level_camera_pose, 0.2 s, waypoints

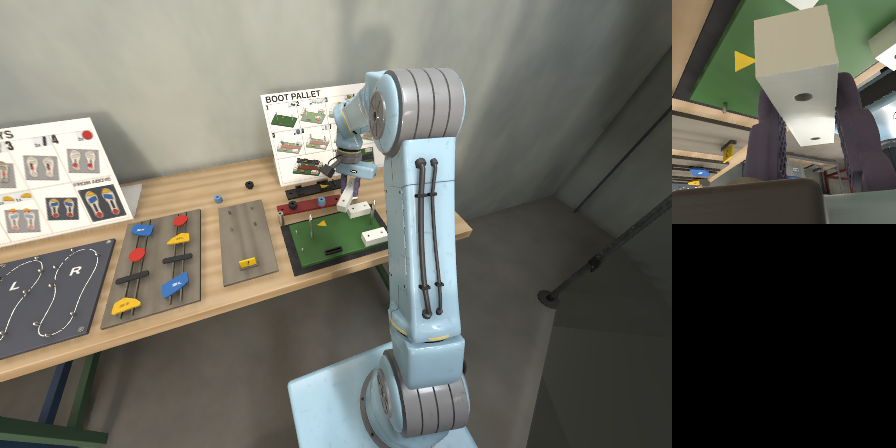R 27 470 578, -7 97 -22, 92 -3 -39, 25. Camera 1448, 0 73 69, 100 0 0
R507617394493597478592497461025

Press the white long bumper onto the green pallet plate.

R494613385500596473599496487000
